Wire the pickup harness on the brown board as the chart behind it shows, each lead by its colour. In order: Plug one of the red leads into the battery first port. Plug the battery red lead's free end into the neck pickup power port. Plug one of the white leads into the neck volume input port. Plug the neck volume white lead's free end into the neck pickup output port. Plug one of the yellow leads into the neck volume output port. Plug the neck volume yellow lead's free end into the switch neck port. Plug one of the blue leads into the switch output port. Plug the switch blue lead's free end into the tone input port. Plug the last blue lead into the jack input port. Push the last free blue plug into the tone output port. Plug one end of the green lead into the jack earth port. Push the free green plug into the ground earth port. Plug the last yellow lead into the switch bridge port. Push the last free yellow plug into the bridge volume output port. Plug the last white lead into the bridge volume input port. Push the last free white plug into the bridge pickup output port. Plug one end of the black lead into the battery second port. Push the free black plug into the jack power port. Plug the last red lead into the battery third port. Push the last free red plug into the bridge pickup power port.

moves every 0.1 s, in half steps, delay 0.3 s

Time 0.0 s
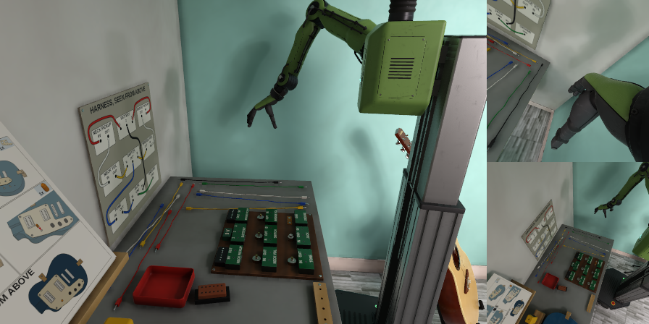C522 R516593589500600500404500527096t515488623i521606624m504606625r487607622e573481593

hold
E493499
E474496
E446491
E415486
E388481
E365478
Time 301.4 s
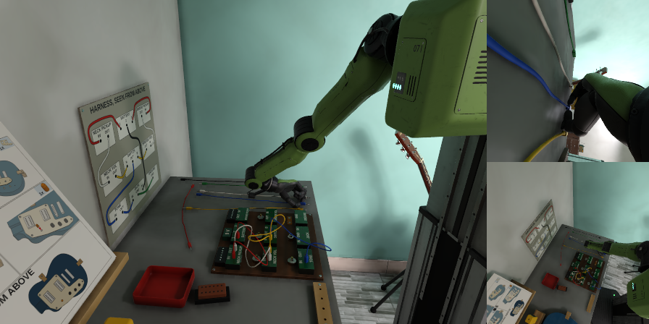C522 R552651510567560456561490578004t515533606i518561608m506544574r490540566e547571481

Rt502500499i500498499
Rt502503498i501496497m500500497r500500497
hold
Rt502504499i501495498m500500497r500500497
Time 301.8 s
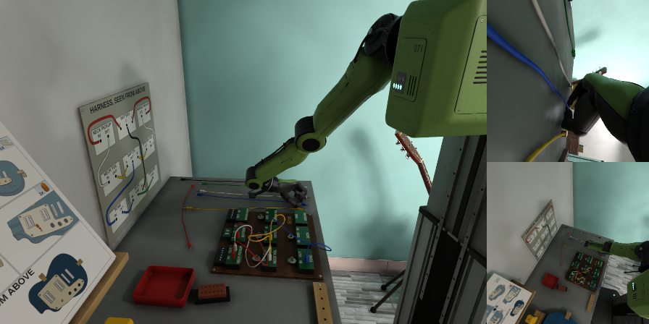C522 R553650510567560456561489578001t516534606i518557608m506544574r490540566e547571481

Rm500500497r500500497
Rm500500497
R500498498498500498500m500500497r500501497
R500492498497500495500
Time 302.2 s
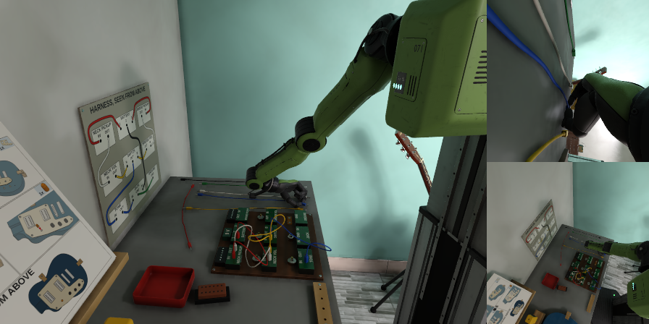C522 R553651510567560456561489578000t516535605i519557607m506544571r490540563e548571481

R500484498497500493500t501504499i501495498m500500497r500501497
R500476500495502493500t500502500i500496499m500500497
R502470500492504488500t500501500i500498499m500501498r500501499
R498464502488506488500m500500501r500501501
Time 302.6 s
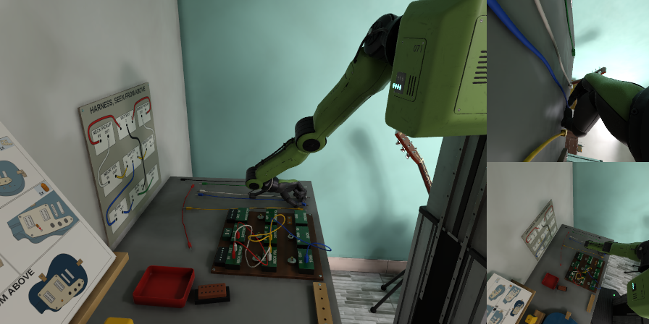C522 R553650510568558455561489579000t517536605i519556607m507544567r490541559e548571481

R489464502485508491500r500500502
R483466503487508496500m500500502
R487478502492506497500
hold
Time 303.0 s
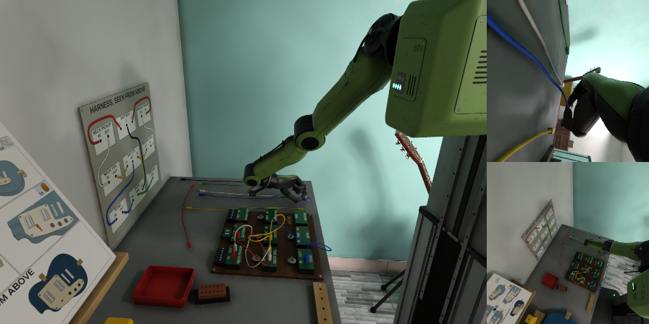C522 R553643510571550450562489578000t517535606i519556608m507544565r490542558e546570483

hold
R500500500
hold
R500490500e500492500
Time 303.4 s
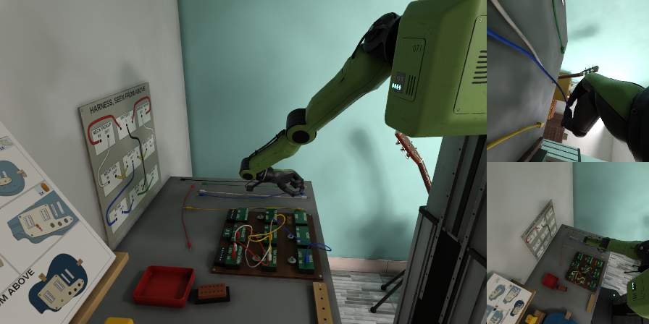C522 R550638510569546444565493575000t517535606i519556608m507544567r490542559e541565484

R500474500e500476500
R500460500e502464500
R502450498e504460501
R502446498e504458503
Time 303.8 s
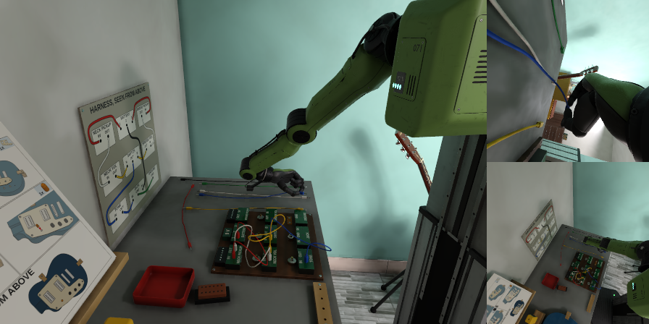C522 R550638510570545444565493575000t517535606i519556608m507544567r490542559e541565484

R500452498500500502500e502458500
R500456498e500456500
R502462498e496456497
R502476498e494466497
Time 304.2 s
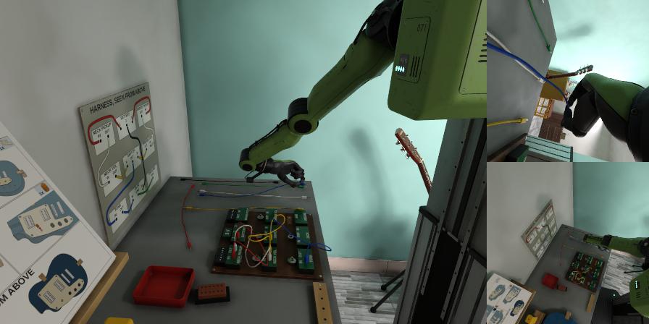C522 R550627510570545444565492575000t517535606i519556608m507544567r490542559e542556485

hold
hold
hold
hold
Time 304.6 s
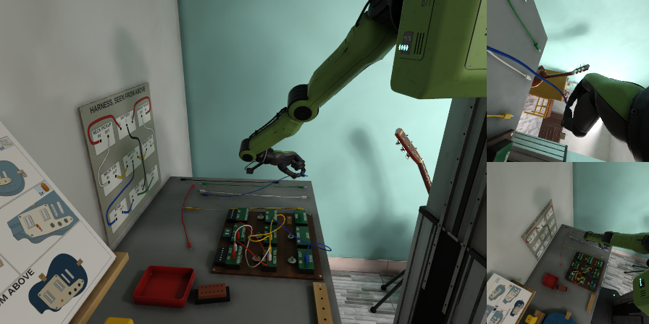C522 R551620510569545444565493575000t517535606i519556608m507544567r490542559e541547484

hold
R497504506495492505500t499504499i501495498m500500501r500500501
R494510511488484508500t500508497i502492496m499500500r501500500
R496514513484478511500t500509496i502490495m500500498r500501498
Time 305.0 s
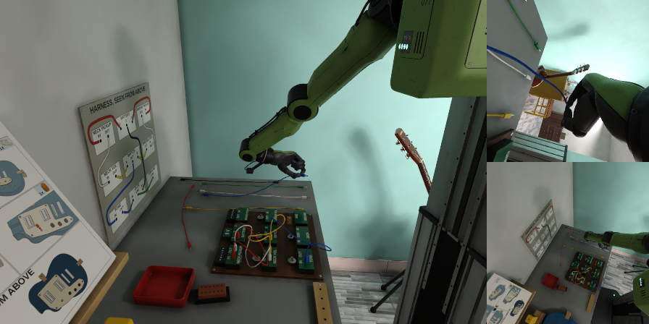C522 R551620510569545444565493575000t517535606i519556608m507544567r490542559e541547484

R495516515482474511500t501509495m500500497
R495512515482472511500i501490494r500501498
R495508515484472511500m500501498r500500498
R496506513486472510500
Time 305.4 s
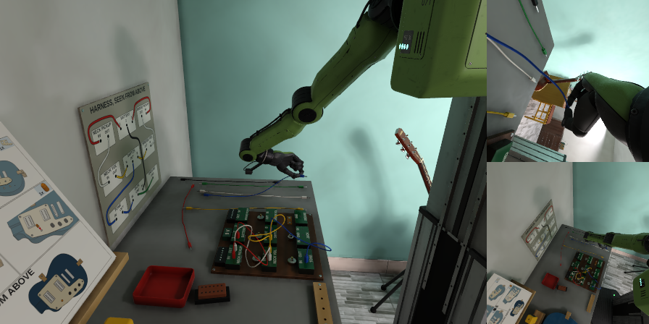C522 R550622512573545448557502582000t516536606i520555608m506544566r490542559e546549485

R496504510486470510500
R499500508488470510500
R499496508490470509500
R499490506492470511500
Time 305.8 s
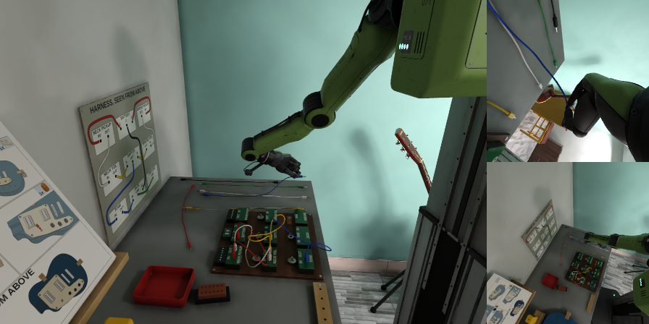C522 R549624516579545459537517591000t516536606i519555608m506545563r490543556e555554486

R499486504494468511500
R502480502498468512500
R504476499500470514500
R505470497502470514500t501510495i502489493r500501500
